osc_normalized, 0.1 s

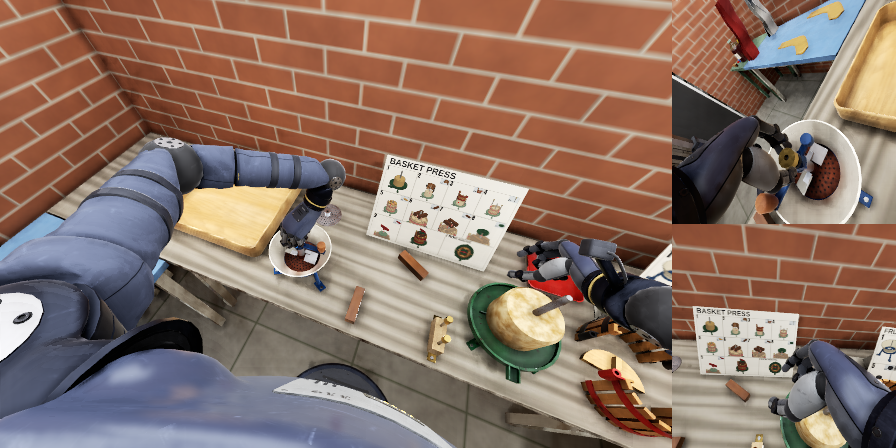R 449 -269 1099, 18 47 -87, 93 -37 0, 27, tips 15 18 125, 15 76 125, 6 44 74, -10 40 66, -21 39 60. L 453 235 955, 0 0 -100, 80 -60 0, 25, tips 15 -27 124, 24 -68 126, 6 -67 125, -10 -40 65, -21 -39 58. Base. Head 17 55. Camera 119 21 1568, 55 17 -82, 29 -96 0

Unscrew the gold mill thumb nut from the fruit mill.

[0.000, 0.000, 0.000, 0.000, 0.000, 0.000, 0.43, 0.000, 0.000, 0.000, 0.000, 0.000, 0.000, 0.000, 0.000, 0.000, 0.000, 0.000, 0.000, 0.000, 0.000, 0.000, 0.000, 0.000, 0.000, 0.000, 0.000, 0.000, 0.82, 0.007, -0.024, -0.017, 0.000, 0.013, -0.004, -0.002, 0.014, -0.006, 0.000, 0.000, -0.008, 0.000, 0.000, 0.000, 0.000, 0.000, 0.000, 0.000, 0.000]
